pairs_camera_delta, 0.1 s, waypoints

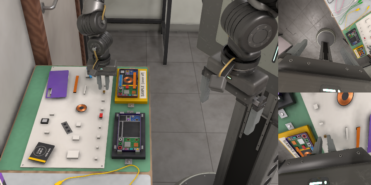R -143 -26 1393, -1 74 67, -100 -5 4, 17. L 182 40 726, -1 74 67, -63 -52 57, 110. Base. Camera 957, 1 -74 -67

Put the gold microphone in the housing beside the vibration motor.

R: position x=-2 y=+9 z=+9 rotation rx=+0.0 ry=-2.0 rz=-1.8 | L: position x=+0 y=+1 z=+0 | base forward=+0 left=+0 turn_left=+0.1
